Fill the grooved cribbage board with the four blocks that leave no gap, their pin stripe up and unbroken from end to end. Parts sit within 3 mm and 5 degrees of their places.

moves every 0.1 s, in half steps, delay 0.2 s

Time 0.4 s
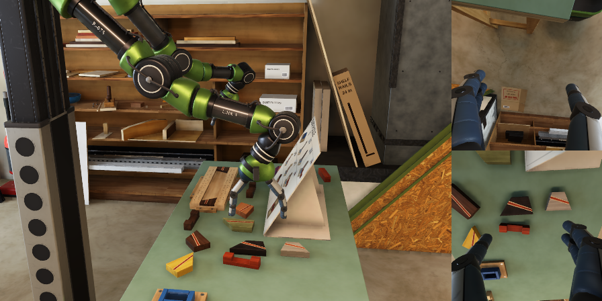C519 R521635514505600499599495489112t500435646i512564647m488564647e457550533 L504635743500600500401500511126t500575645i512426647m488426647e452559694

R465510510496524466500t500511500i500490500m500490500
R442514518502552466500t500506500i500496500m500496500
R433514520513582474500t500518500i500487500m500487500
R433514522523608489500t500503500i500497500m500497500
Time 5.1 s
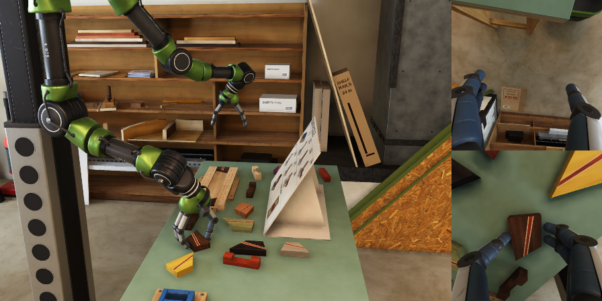C519 R479664531500600499413500450051t500466646i512534647m488534647e388579552 L504635743500600500401500511126t500575645i512426647m488426647e452559694

Rt500501500i500499500m500494500
Rt500506499i500495499m500495499
Rt500513497i500491498m500491498
R499498498t500519495i500487497m500488497
R499490498t500518495m500488497
R498474500t500518495i500486497m500486497
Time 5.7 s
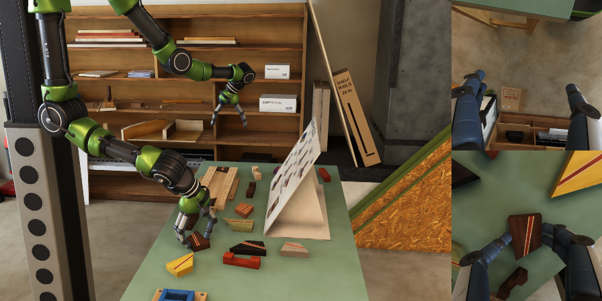C519 R479664531500600499413500450045t500469646i512531647m488531647e388579552 L504635743500600500401500511126t500575645i512426647m488426647e452559694

R499442512500496500500m500486496
R501416529500486500500
R505414561500458498500
R506430592501428496500
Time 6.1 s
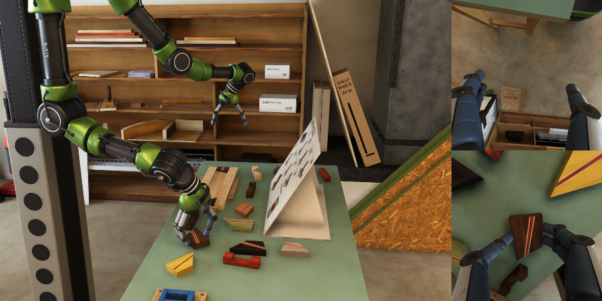C519 R479659532500600499414500449044t500470645i512531647m488531647e386579553 L504635743500600500401500511126t500575645i512426647m488426647e452559694

R508456609501402496500
R511478614501388496500
R511492612501380496500
R511498612501378496500
